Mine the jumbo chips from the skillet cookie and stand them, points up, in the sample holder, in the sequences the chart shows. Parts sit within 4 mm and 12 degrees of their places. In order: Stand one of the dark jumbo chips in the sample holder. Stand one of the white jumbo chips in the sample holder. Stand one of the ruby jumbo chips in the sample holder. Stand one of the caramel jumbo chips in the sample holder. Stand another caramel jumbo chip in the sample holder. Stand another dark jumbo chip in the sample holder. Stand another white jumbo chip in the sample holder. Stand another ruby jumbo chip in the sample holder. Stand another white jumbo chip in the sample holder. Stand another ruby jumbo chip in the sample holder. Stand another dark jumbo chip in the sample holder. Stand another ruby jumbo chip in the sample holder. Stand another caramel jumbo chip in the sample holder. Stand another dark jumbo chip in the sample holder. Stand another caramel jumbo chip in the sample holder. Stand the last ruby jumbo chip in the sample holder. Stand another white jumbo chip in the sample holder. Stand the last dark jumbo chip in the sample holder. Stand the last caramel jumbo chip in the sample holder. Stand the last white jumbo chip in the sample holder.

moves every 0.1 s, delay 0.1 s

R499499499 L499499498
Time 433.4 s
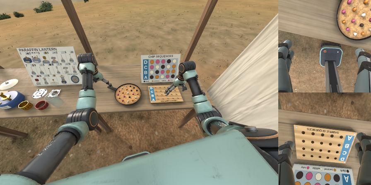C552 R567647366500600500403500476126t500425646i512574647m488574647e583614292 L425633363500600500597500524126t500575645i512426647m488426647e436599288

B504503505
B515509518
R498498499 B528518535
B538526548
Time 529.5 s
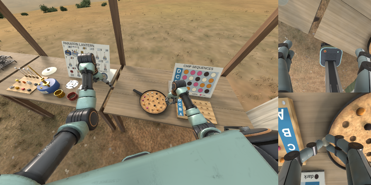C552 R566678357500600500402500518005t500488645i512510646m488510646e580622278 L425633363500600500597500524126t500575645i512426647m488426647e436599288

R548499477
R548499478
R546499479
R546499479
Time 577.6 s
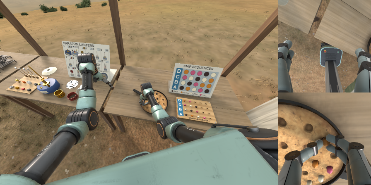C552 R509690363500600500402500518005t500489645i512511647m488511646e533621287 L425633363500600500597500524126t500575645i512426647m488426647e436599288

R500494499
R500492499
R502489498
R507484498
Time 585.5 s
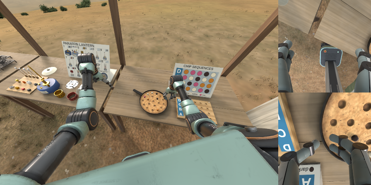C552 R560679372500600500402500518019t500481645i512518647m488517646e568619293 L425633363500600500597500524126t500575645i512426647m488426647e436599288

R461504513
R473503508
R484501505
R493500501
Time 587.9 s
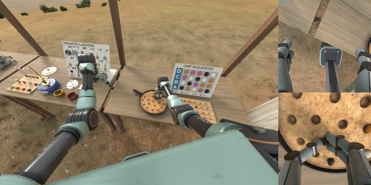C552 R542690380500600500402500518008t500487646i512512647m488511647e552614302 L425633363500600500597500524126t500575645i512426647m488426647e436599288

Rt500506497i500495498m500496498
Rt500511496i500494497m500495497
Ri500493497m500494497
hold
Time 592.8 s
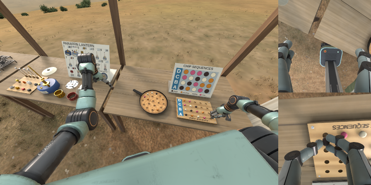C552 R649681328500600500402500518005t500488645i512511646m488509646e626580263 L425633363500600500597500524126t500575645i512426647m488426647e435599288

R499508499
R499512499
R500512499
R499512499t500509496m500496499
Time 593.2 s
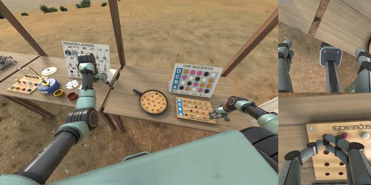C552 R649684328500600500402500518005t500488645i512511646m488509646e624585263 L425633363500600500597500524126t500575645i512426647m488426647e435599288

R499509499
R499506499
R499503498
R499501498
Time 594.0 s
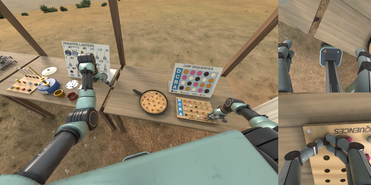C552 R649690328500600500402500518005t500489645i512511646m488510646e621591264 L425633363500600500597500524126t500575645i512426647m488426647e435599288

Rt500499500i500501500m500501500
Rt500498500i500502500m500502500
Rt500497500i500503500m500503500
Rt500496500i500504500m500505500
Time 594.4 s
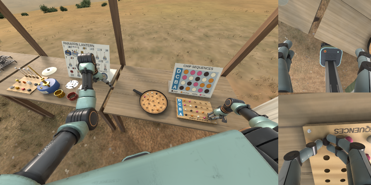C552 R649690328500600500402500518008t500487645i512513646m488511646e621591264 L425633363500600500597500524126t500575645i512426647m488426647e435599288

Rt500494500i500505500m500506500
Rt500494500i500505500
Rt500495500i500504500
Ri500503500m500501500
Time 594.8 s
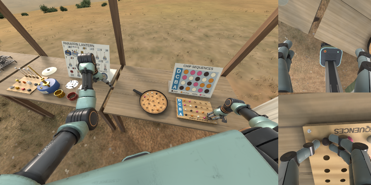C552 R649690328500600500402500518019t500481645i512517646m488517646e621591264 L425633363500600500597500524126t500575645i512426647m488426647e435599288

R500497499t500499501i500500501
R500493499t500503500i500498500m500498500
R499488498t500507498i500494499m500495499
R499482498t500510497i500492498m500493498
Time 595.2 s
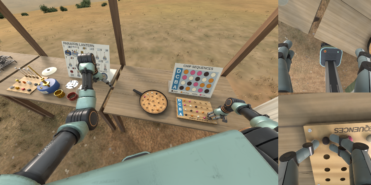C552 R649688328500600500402500518019t500481645i512518647m488516646e621591264 L425633363500600500597500524126t500575645i512426647m488426647e435599288

R497478499t500499501i500501501m500502501
R489478501i500503501
R478480503i500504501
R465486505i500502500m500502500
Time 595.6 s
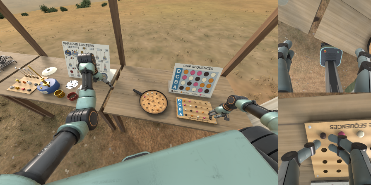C552 R646680329500600500402500518016t500483645i512516647m488516647e626580263 L425633363500600500597500524126t500575645i512426647m488426647e435599288

R453493507
R447497508
R445498508
R444498509
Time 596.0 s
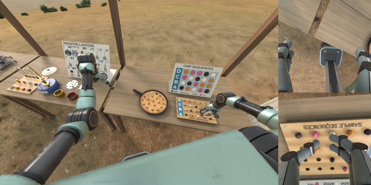C552 R626678332500600500402500518019t500482646i512517647m488517646e627577264 L425633363500600500597500524126t500575645i512426647m488426647e435599288

R445498509
R445498509
R444499510
R443499510
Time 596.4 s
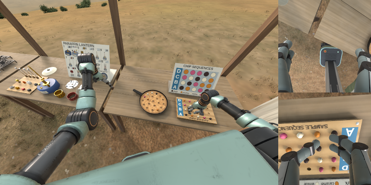C552 R603678337500600500402500518019t500482646i512517647m488517646e621593262 L425633363500600500597500524126t500575645i512426647m488426647e435599288

R445499509
R444499509
R443499509
R443499509
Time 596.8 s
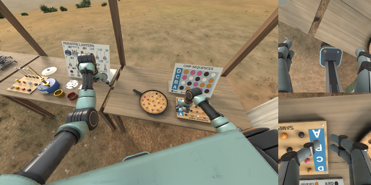C552 R579678341500600500402500518019t500482646i512517647m488517646e604613263 L425633363500600500597500524126t500575645i512426647m488426647e435599288

R444500509
R445501509
R446503509
R449504508
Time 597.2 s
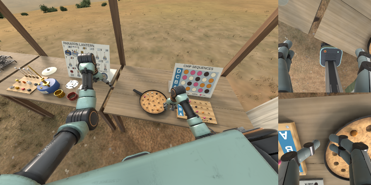C552 R556678345500600500402500518019t500482646i512517647m488517646e579626268 L425633363500600500597500524126t500575645i512426647m488426647e436599288

R456504507
R469503505
R482502502
R492501500
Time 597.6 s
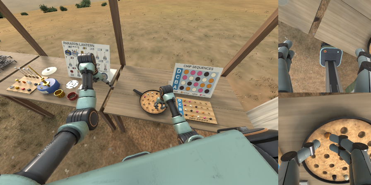C552 R540680348500600500402500518019t500482646i512517647m488517646e559630271 L425633363500600500597500524126t500575645i512426647m488426647e436599288

hold
hold
hold
hold
hold
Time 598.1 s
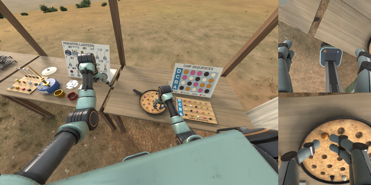C552 R538681349500600500402500518019t500482646i512517647m488517646e557630271 L425633363500600500597500524126t500575645i512426647m488426647e436599288

R501499499
R501500500
R501500500
hold
hold
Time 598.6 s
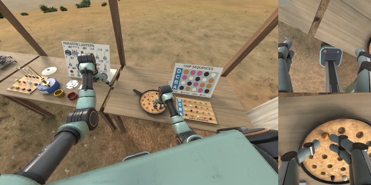C552 R539681349500600500402500518019t500482646i512517647m488517646e557630271 L425633363500600500597500524126t500575645i512426647m488426647e436599288

hold
R500503499
R500508499
R500512498
R499514498
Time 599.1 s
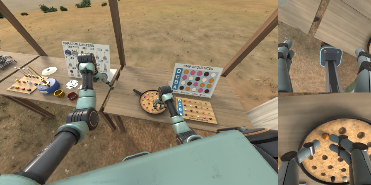C552 R539683349500600500402500518019t500482646i512517647m488517646e557630271 L425633363500600500597500524126t500575645i512426647m488426647e436599288

R500513499
R500510499
R500506499
R500504499
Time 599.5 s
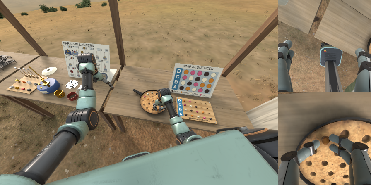C552 R539688349500600500402500518019t500482646i512517647m488517646e556630271 L425633363500600500597500524126t500575645i512426647m488426647e436599288

hold
hold
Rt500505500i500496500m500496500
R500500499i500495500
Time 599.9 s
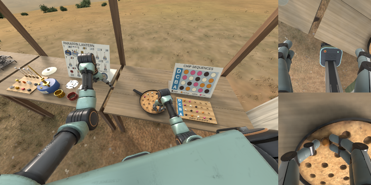C552 R539690349500600500402500518019t500482646i512517647m488517646e556630271 L425633363500600500597500524126t500575645i512426647m488426647e436599288

Rt500506500i500495500m500495500
Rt500505500i500495500m500495500
Rt500505500i500495500m500495500
Rt500501500i500499500m500499500
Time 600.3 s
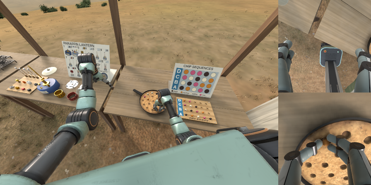C552 R539690349500600500402500518008t500487646i512512647m488512647e556630271 L425633363500600500597500524126t500575645i512426647m488426647e436599288

Rt500505497i500497498m500497498
Rt500508496i500494497m500494497
Rt500510495i500493497m500493497
hold
hold
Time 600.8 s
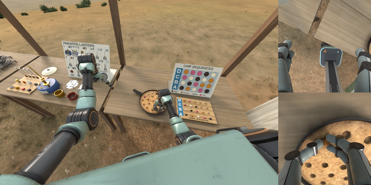C552 R539690349500600500402500518006t500489645i512511646m488511646e556630271 L425633363500600500597500524126t500575645i512426647m488426647e436599288

hold
R500498499
R500496499
R500495499
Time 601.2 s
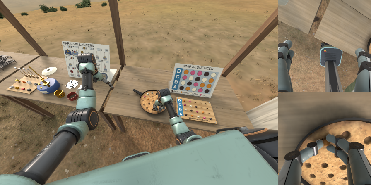C552 R539690349500600500402500518005t500489645i512511646m488511646e556630271 L425633363500600500597500524126t500575645i512426647m488426647e436599288

R500494499
R500492499
R501489499
R506485498
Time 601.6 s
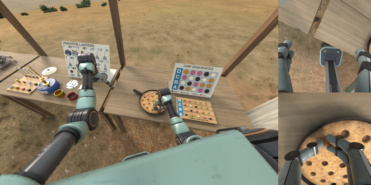C552 R539688349500600500402500518005t500489645i512511646m488511646e557630271 L425633363500600500597500524126t500575645i512426647m488426647e436599288

R515481498
R529481497
R543484496
R553489494
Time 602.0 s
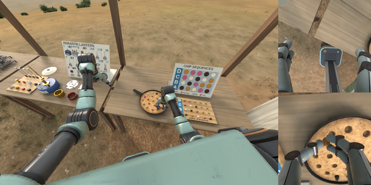C552 R545681348500600500402500518005t500489645i512511646m488511646e564629271 L425633363500600500597500524126t500575645i512426647m488426647e436599288

R556494494
R557498494
R556499495
R557499495
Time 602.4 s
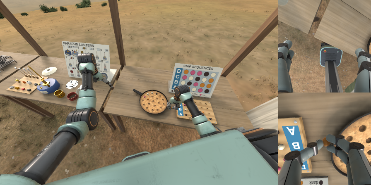C552 R568678346500600500402500518005t500489645i512511646m488511646e587622269 L425633363500600500597500524126t500575645i512426647m488426647e435599288

R556499494
R557499494
R557498494
R558498494
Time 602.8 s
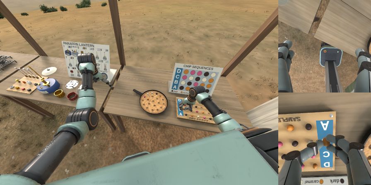C552 R593678344500600500402500518005t500489645i512511646m488511646e607608267 L425633363500600500597500524126t500575645i512426647m488426647e436599288

R557498494
R557499494
R556500494
R556501494
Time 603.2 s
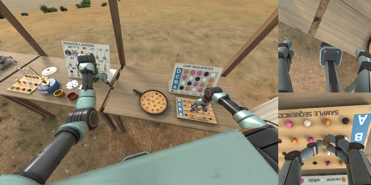C552 R618678343500600500402500518005t500489645i512511646m488511646e618595266 L425633363500600500597500524126t500575645i512426647m488426647e435599288

R557502494
R552503494t500508497i500493497
R545504495
R531503496
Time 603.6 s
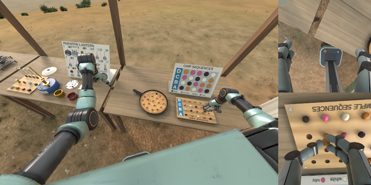C552 R642679341499600500402499518005t500489645i512511646m488511646e620591270 L425633363500600500597500524126t500575645i512426647m488426647e435599288

R518502497
R507500498
hold
hold
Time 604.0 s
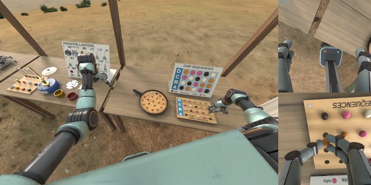C552 R651681340499600500402499518005t500489645i512511646m488511646e617593274 L425633363500600500597500524126t500575645i512426647m488426647e435599288

hold
hold
hold
R498498498
hold
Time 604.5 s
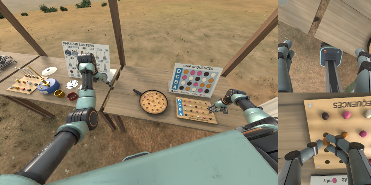C552 R651681340500600500402500518005t500489645i512511646m488511646e617593274 L425633363500600500597500524126t500575645i512426647m488426647e435599288

hold
hold
R499502499
R499507499
R498512499
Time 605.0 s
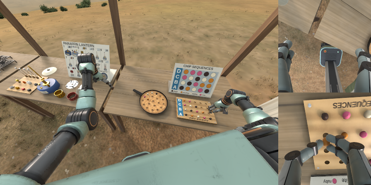C552 R651682340500600500402500518005t500489645i512511646m488511646e617593274 L425633363500600500597500524126t500575645i512426647m488426647e435599288

R499513499
R499512499
R499508498
R499506498
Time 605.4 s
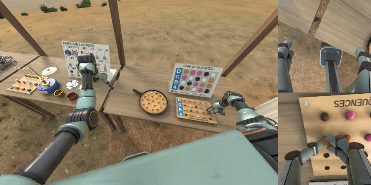C552 R651688340500600500402500518005t500489645i512511646m488511646e613597277 L425633363500600500597500524126t500575645i512426647m488426647e435599288

R499503498
hold
hold
hold
Rt500504499i500496499m500497499
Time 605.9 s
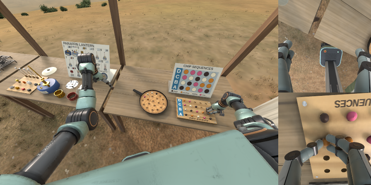C552 R651690340500600500402500518005t500489645i512511646m488511646e612598278 L425633363500600500597500524126t500575645i512426647m488426647e435599288

Rt500499500i500499500m500499500
Rt500499500i500502500m500502500
Rt500497500i500503500m500503500
Rt500497500i500504500m500504500
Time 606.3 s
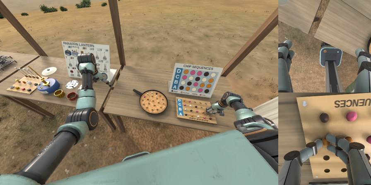C552 R651689340500600500402500518008t500487645i512512646m488512646e612598278 L425633363500600500597500524126t500575645i512426647m488426647e435599288

Rt500496500i500504500m500504500
hold
Rt500497500m500501500
hold
hold
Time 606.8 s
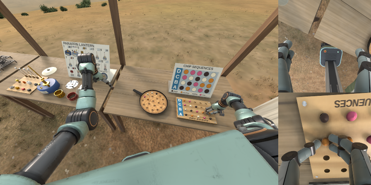C552 R651689340500600500402500518016t500483645i512516646m488516646e612598278 L425633363500600500597500524126t500575645i512426647m488426647e435599288

R500496499t500501500
R500491499t500501500
R499485498t500499500
R498479498t500499500m500501500
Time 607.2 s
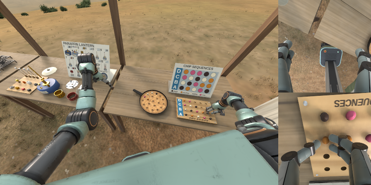C552 R651688340500600500402500518016t500483645i512516646m488516646e613597277 L425633363500600500597500524126t500575645i512426647m488426647e435599288

R493477499i500501500
R484478501t500499500
R471483503
R458490506
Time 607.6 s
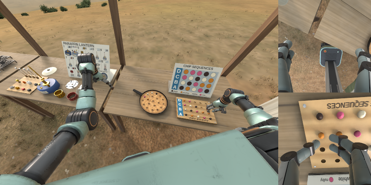C552 R646679341500600500402500518018t500482645i512517646m488517646e618592272 L425633363500600500597500524126t500575645i512426647m488426647e435599288

R449496507
R444498508
R443498508
R443498509
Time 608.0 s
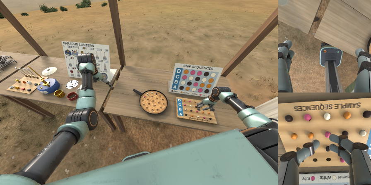C552 R625678344500600500402500518019t500481645i512517646m488517646e619593269 L425633363500600500597500524126t500575645i512426647m488426647e435599288

R444499509
R443499509
R443498508
R443498508
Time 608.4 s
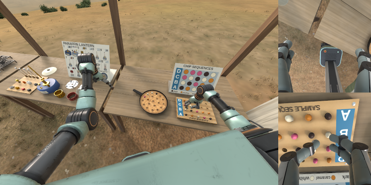C552 R601678349500600500402500518019t500481645i512517646m488517646e610605270 L425633363500600500597500524126t500575645i512426647m488426647e435599288

R443499508
R443499509
R444499509
R444499508
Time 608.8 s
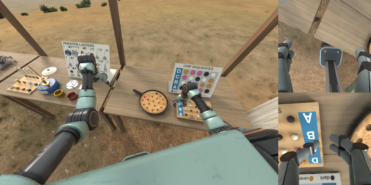C552 R577678353500600500402500518019t500481645i512517646m488517646e594617273 L425633363500600500597500524126t500575645i512426647m488426647e436599288

R442499508
R443499508
R444499508
R443498509
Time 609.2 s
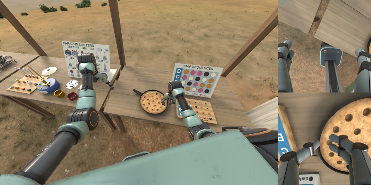C552 R553678357500600500402500518019t500481645i512517646m488517646e572625278 L425633363500600500597500524126t500575645i512426647m488426647e436599288

R444498508
R444499508
R443499509
R444499509
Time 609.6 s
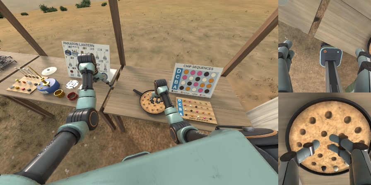C552 R529678361500600500402500518019t500481645i512517646m488517646e550626283 L425633363500600500597500524126t500575645i512426647m488426647e436599288

R448499508
R451498507
R461498506
R474499503
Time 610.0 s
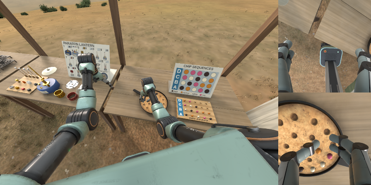C552 R507678365500600500402500518019t500481645i512517646m488517646e533621288 L425633363500600500597500524126t500575645i512426647m488426647e436599288

R488499501
R496499499
hold
hold
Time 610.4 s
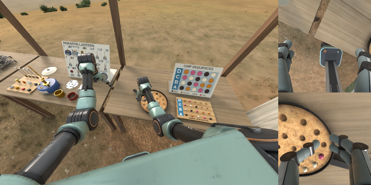C552 R502678365500600500402500518019t500481645i512517646m488517646e528618289 L425633363500600500597500524126t500575645i512426647m488426647e436599288

hold
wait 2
R502499500
hold
hold
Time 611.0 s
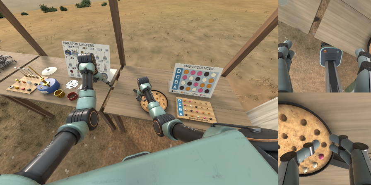C552 R503678366500600500402500518019t500481645i512517646m488517646e528618289 L425633363500600500597500524126t500575645i512426647m488426647e436599288

hold
B504497500
B513490500
R501500500 B526480500
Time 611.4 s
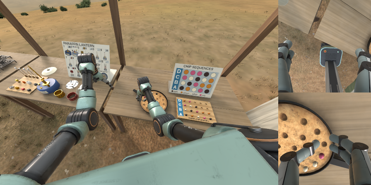C552 R503677366500600500402500518019t500481645i512517646m488517646e529618290 L425632364500600500597500524126t500575645i512426647m488426647e436599288

B534474499
B535473499
B529478499
B516488500
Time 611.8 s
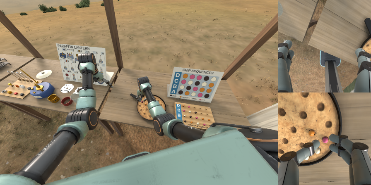C553 R503679366500600500402500518019t500481645i512517646m488517646e527618287 L425633363500600499597500524126t500575645i512426647m488426647e434598285

hold
hold
hold
hold
